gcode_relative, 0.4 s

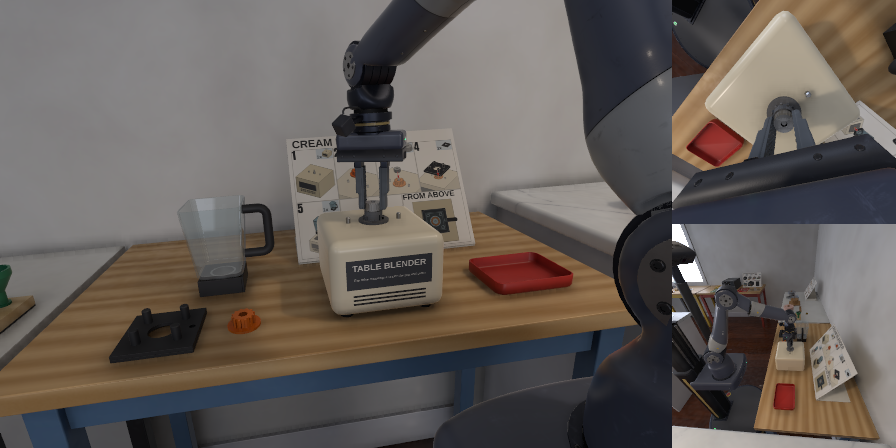R 518 117 171, 0 0 -100, 48 88 0, 26. Camera -112 303 335, 94 -17 -29, -20 -98 -5

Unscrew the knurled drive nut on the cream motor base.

G91 G1 X0.0 Y0.1 Z0.0 A0.0 B0.1 C26.1 S0.1
